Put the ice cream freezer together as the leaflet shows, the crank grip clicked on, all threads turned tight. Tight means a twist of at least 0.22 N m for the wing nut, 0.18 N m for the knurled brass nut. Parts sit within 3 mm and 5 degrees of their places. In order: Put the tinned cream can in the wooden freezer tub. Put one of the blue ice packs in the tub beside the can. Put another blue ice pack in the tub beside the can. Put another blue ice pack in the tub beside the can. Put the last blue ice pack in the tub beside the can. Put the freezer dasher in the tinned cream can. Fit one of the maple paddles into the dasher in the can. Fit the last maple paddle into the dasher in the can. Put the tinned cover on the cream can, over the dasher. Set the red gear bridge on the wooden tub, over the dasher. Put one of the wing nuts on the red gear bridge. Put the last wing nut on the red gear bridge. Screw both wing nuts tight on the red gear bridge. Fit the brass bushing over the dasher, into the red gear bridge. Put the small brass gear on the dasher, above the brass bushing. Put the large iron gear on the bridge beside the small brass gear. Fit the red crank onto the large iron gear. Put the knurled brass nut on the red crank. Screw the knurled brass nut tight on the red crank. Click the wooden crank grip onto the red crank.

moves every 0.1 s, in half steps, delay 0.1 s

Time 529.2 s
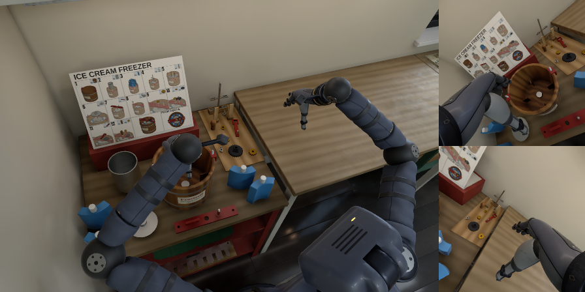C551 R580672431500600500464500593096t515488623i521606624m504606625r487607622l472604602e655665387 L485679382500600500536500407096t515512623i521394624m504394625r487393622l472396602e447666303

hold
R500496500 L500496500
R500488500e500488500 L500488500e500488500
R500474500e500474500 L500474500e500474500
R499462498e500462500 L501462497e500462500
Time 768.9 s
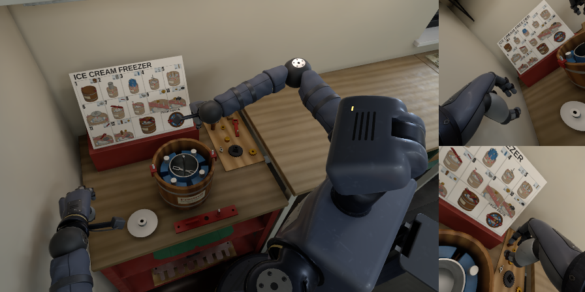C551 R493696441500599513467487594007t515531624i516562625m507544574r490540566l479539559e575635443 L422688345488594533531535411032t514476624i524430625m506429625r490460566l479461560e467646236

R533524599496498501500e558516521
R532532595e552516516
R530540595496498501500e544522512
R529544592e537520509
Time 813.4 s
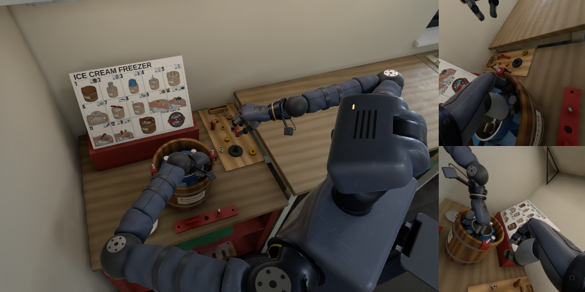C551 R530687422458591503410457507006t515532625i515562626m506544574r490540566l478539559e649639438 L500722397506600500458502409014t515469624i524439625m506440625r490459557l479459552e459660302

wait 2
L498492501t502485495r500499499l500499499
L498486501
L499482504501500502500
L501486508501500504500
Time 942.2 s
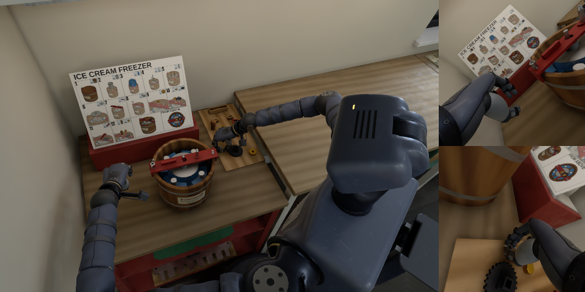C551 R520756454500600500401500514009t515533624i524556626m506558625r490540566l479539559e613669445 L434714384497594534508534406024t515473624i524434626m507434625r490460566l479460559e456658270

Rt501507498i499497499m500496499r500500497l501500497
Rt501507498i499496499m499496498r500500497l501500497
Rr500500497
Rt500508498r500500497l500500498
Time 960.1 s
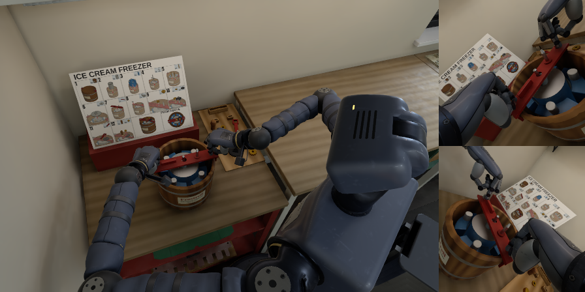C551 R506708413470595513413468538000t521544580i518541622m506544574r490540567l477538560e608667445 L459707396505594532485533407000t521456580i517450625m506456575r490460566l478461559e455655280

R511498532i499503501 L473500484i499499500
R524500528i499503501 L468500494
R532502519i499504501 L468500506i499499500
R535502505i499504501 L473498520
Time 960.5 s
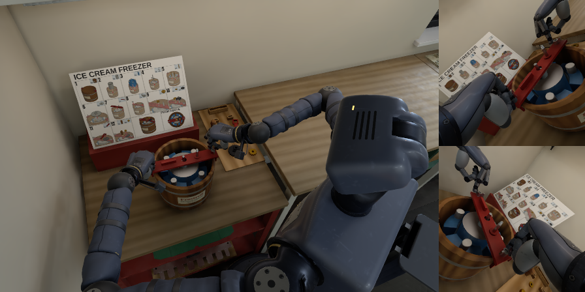C551 R507707419470595513414467538000t521544580i517546624m506544574r490540567l477538560e613665446 L455707392505595532485533407000t521456580i517452625m506456575r490460566l478461559e455657277

R533502491i499503501 L480498528i499497501
R525502479i499503501 L491500530
R514502472 L503500533i499496501
R502500468 L518500530i499495502
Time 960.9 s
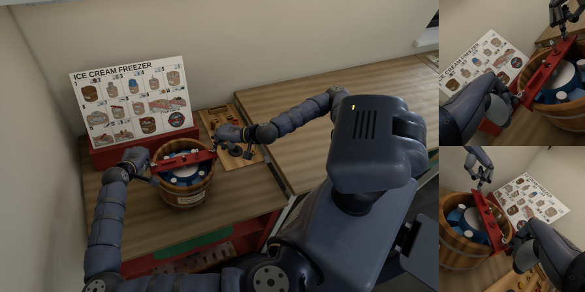C551 R514707418470595513414467539000t521544580i516553626m506544574r490540567l477538560e618665446 L451708397505595532485532407000t521456580i518455624m506456575r490460566l478461559e455659283

R490500465 L530500521
R476500468i500497499e460510501 L535500505e499484503
R466500474i500497499e456506500 L532500489i499496501
R465500491 L521500476i499498500
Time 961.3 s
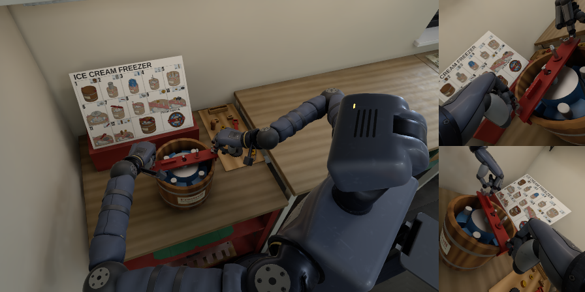C551 R513708413470595513414468539000t521544580i517549625m506544574r490540567l477538560e613667445 L456708401505595532485532407000t521456580i517449625m506456575r490460566l478461559e455658285

R466500505 L516500471i499499500
R474500523i500502501 L507500470i500503499
R486500532 L495500472i501504499
R499500534i499504501 L482502477
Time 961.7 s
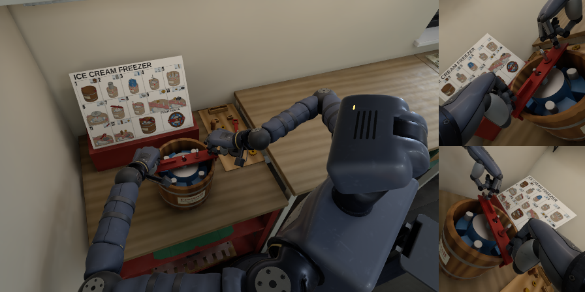C551 R506708413470595513413468538000t521544580i518544623m506544574r490540567l477538560e608667445 L459707395505594532485533407000t521456580i516448626m506456575r490460566l478461559e455655280

R511500532i499505502 L474500486i500502500
R523500526 L471500495i500502500
R531500517i499504501 L473500507
R535502503i499502501 L475500519i500501500
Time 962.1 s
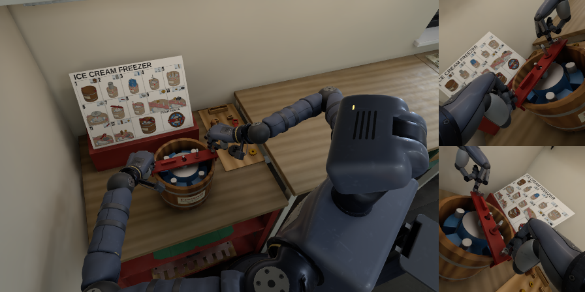C551 R507708419470595513414467538000t521544580i517548625m506544574r490540567l477538560e613665446 L455708392505594532485533407000t521456580i517452625m506456575r490460566l478461559e455657277

R533502491 L479500526i500499500
R525502479 L489500531
R514500472i500496499 L503500533
R502500468 L518500530i499497501e498488526
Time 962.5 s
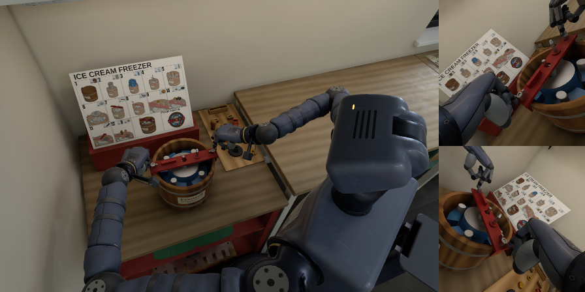C551 R514708418470594514414467539000t521544580i516554626m506544574r490540567l477538560e618665445 L450708397505595532485532407000t521457580i518457623m506456575r490460566l478461559e455659283

R491500467i501494498e471508501 L529500522i499496501e498486518
R490500472i500496499 L522498509
Ri500497499 Li499495502
R494500487i500497499 L501500496i499495502
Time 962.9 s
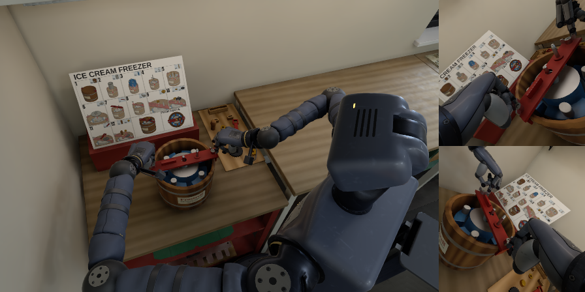C551 R514708414470595514414467539000t521544580i517549625m506544574r490540567l477538560e615666445 L455708402505595532485532407000t521457580i518455623m506456575r490460566l478461559e455657286

R494500487 Li499494502
Li499495501
Li499500500
R496500487i500497499 Li500502499
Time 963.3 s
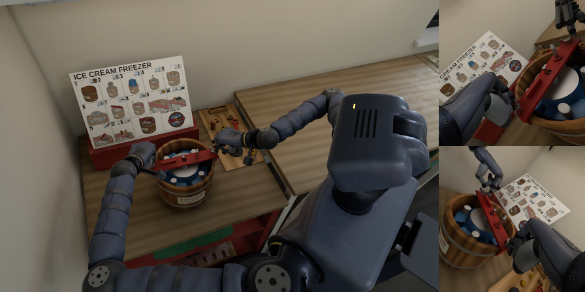C551 R514708414470595514414467539000t521544580i517549625m506544574r490540567l477538560e614666445 L455708402505595532485532407000t521456580i517449625m506456575r490460566l478461559e455657286

L496500495
L496500493i500501500
L496500493i500502500
Li500501500
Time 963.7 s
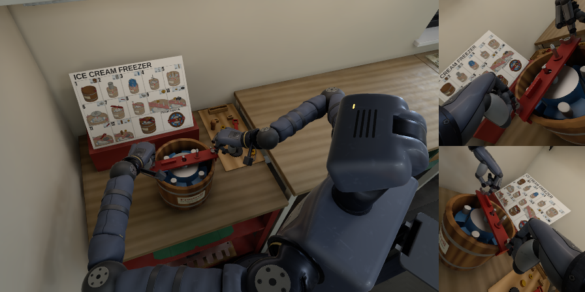C551 R514708414471595514414467539000t521544580i517548625m506544574r490540567l477538560e615666445 L455708401505595532485532407000t521456580i517451625m506456575r490460566l478461559e455657286

hold
L499500496
Ri501497499 L501500496
L512500492
L521500487
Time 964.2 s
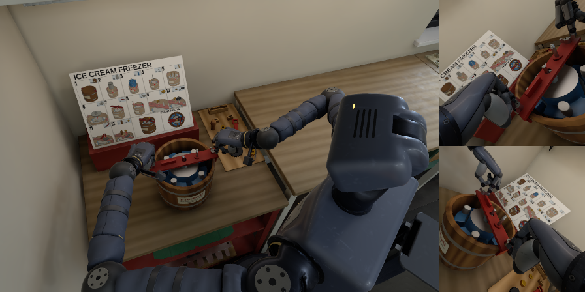C551 R514708414471595514414467539000t521544580i517548625m506544574r490540567l477538560e615666445 L454708401505595532485532407000t521456580i517452625m506456575r490460566l478461559e455657285

L520500489
hold
L501498496
hold
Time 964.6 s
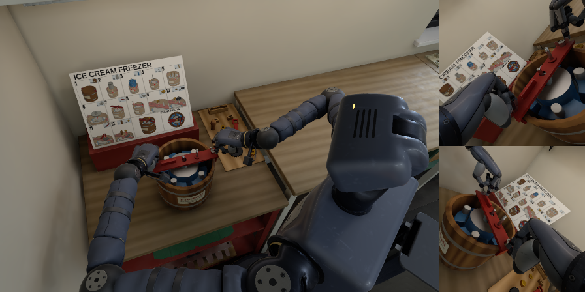C551 R513708414470595514414467539000t521544580i517548625m506544574r490540567l477538560e615666445 L458708400505595532485532407000t521456580i517451625m506456575r490460566l478461559e455656284

Ri501497499
R499494492 L494494500i500502499
R503486497 L489486504
R502466499i500497499 L488466502
R500450500 L494450502
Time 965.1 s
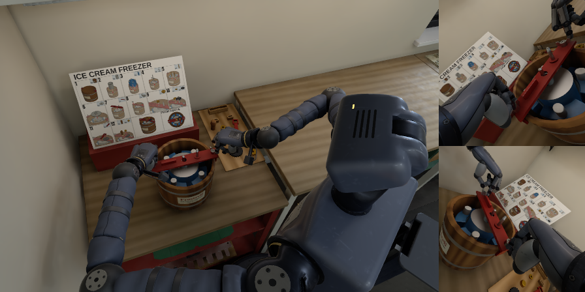C551 R514707414470595513414468539000t521544580i518545624m506544574r490540567l477538560e615665446 L456707400505595532485532407000t521456580i517453624m506456575r490460566l478461559e455656284

R501450502i499502500 L500450500i500501500
R501460502 L503458501
R501476502 L501476502i500500501
hold
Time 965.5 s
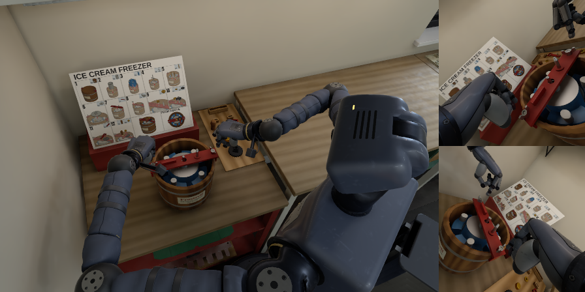C551 R514697414470595513414467538000t521544580i518546624m506544574r490540567l477538560e615661447 L456697400505595532485533407000t521456580i517453624m506456575r490460566l478461559e454652284

R500500500 L499500498
R499500498
hold
hold
R500500500
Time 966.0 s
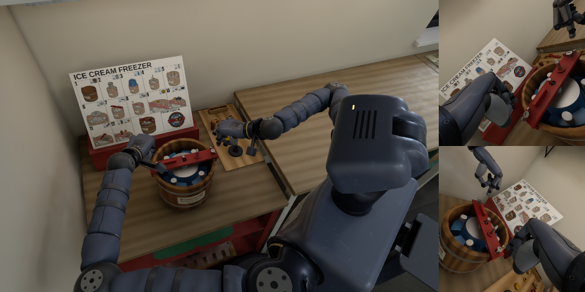C551 R514696414470595513414468538000t521544580i518545624m506544574r490540567l477538560e615661447 L456696400505595532485533407000t521456580i517453624m506456575r490460566l478461559e454651284

L501500502
L501500504
L503500503
hold
hold
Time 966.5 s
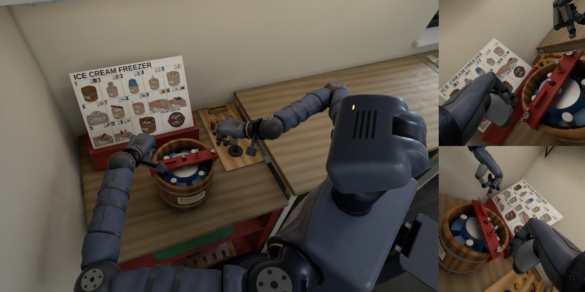C551 R514696414470595513414467538000t521544580i518545624m506544574r490540567l477538560e615661447 L456696401505595532485533407000t521456580i517453624m506456575r490460566l478461559e454651284

L500500500
L500504500e499496504
L500526500e501504502
L501546502
L500556500
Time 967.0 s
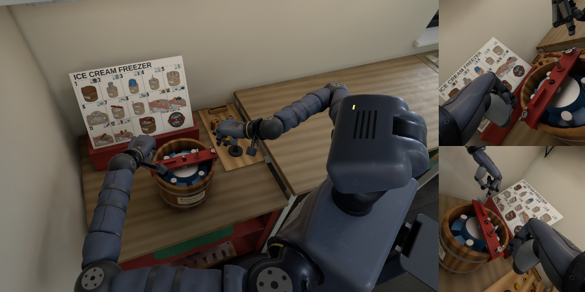C551 R514696414470595513414468538000t521544580i518545624m506544574r490540567l477538560e615661447 L456700401505595532485533407000t521456580i517453624m506456575r490460566l478461559e454651285

L502546499
L510528492
L518510483
L517500475
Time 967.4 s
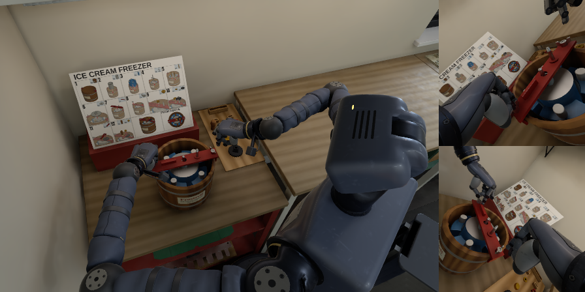C551 R514696414470595513414468538000t521544580i518545624m506544574r490540567l477538560e615661447 L457708400505595532485533407000t521456580i517453624m506456575r490460566l478461559e455657285

L514500472
L501500470
L490500472
L480500477
